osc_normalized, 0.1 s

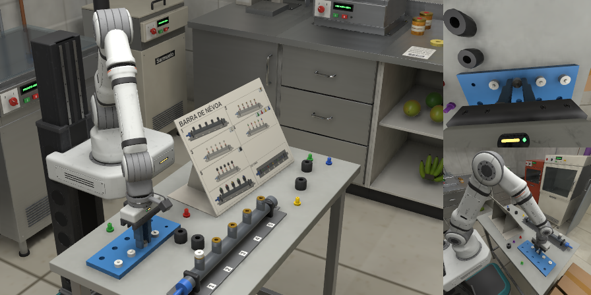R 423 -312 28, -1 0 -100, 0 -100 0, 20. Camera 1303 -1326 987, -47 75 -46, 85 53 -1

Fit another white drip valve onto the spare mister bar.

[0.022, 0.006, 0.050, 0.000, 0.000, 0.000, 0.73]
